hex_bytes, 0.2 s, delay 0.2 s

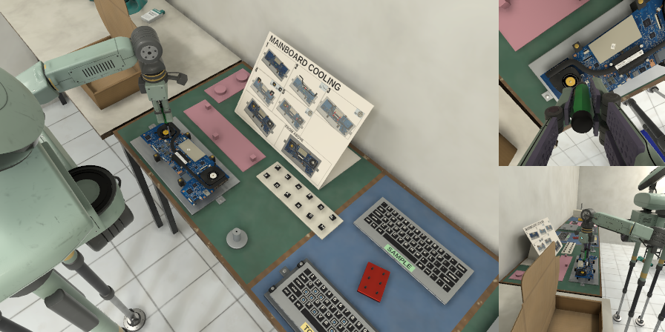R -258 829 800, 0 100 0, 14 0 -99, 20. Base. Camera 974, 0 81 59, 100 0 0

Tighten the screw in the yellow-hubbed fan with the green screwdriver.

8038068007F8802D98FFF800800800
